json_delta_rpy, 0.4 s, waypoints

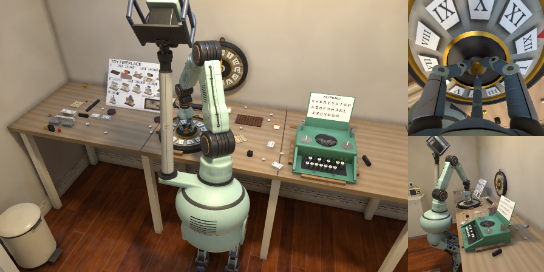R 284 257 831, 1 0 -100, 51 -86 0, 27, tips 0 -19 147, 21 7 147, -17 15 147. Base. Camera -1063 -244 1858, 77 23 -60, 27 -96 -2

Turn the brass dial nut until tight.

{"arm": {"position": {"x": 0.2, "y": 0.2, "z": -0.1}, "rotation": {"roll": 0.0, "pitch": -0.1, "yaw": -15.8}, "grip": 0.09, "thumb": {"thumb_x": 0.0, "thumb_y": 17.9, "thumb_z": -9.3}, "index": {"index_x": -26.4, "index_y": -9.8, "index_z": -13.8}, "middle": {"middle_x": 21.9, "middle_y": -16.9, "middle_z": -14.1}}, "base": {"forward": 0.1, "left": 0.0, "turn_left": 0.0}}
